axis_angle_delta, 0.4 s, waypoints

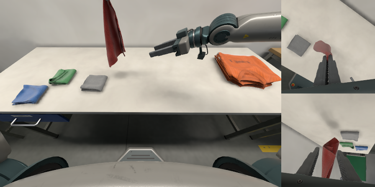R 593 -72 1043, 41 76 -50, -89 45 -4, 52. L 668 132 1234, 21 0 -98, 64 -75 14, 3. Base. Head 0 52. Camera 130 -1 1288, 61 0 -79, 0 -100 0

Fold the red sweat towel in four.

right position: 0.2 0.9 0.2; rotation: 0.75 0.26 -0.61 4.1
left position: 0.4 -0.6 -0.2; rotation: -0.23 0.02 0.97 4.1; gripper: 0.0
base: 0.0 0.0 0.0
